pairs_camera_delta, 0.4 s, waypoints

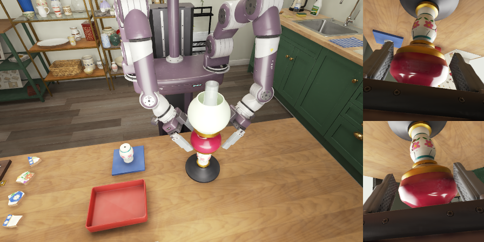R 38 65 745, 65 65 38, 23 -65 72, 94. L 146 59 752, -61 73 31, 38 61 -69, 94. Base. Camera 1525, 0 -74 -67

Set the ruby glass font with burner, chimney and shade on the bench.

R: position x=+8 y=+1 z=+0 | L: position x=-8 y=+2 z=-1 | base forward=+0 left=+0 turn_left=+0.0
